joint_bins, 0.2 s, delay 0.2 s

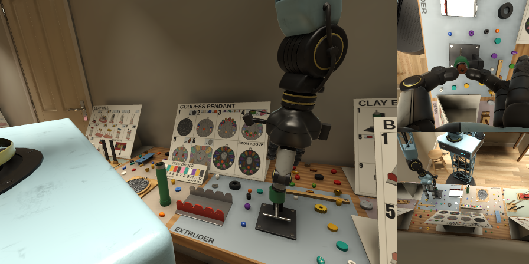R joints 1 32 0 131 27 20 -51, 532 37 902, -2 16 -99, 91 41 5, 12, tips 0 -20 157, 30 114 166, 0 15 160, -30 111 167. Torso joints 564. Camera 153 -163 1141, 59 77 -26, 78 -62 -8

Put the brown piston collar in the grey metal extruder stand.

129 129 129 128 128 127 127 0 128 128 128 128 128 128 128 128 128 128 128 128 128
